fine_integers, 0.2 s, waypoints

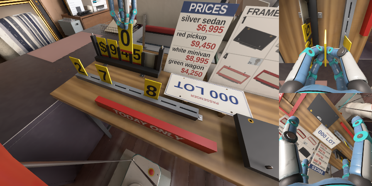R 329 -300 496, 0 0 -100, 0 100 0, 126, tips 0 -73 123, 72 0 123, 0 72 123, -72 0 123. L 482 236 228, 0 0 -100, -70 -71 0, 3, tips 0 8 123, 8 0 123, 0 -8 123, -9 0 122. Base. Head 24 50. Camera 146 31 323, 59 26 -77, 41 -91 0
32899,-29960,49563,3,-31409,5,12610,0,-7256,12322,7237,0,12328,0,7239,12327,-7238,0,12328,48179,23554,22758,-29082,11858,88,308,0,805,12322,840,0,12321,0,-843,12267,-852,0,12199,0,0,0,4180,8729

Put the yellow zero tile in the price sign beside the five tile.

32880,-29967,49564,4,-31410,-4,12610,0,-7253,12323,7235,0,12329,0,7235,12329,-7235,0,12329,50720,19277,22715,-29065,11860,14,0,0,-655,11427,-1199,0,11040,0,1063,11018,881,0,11106,11,3,1,4175,8721
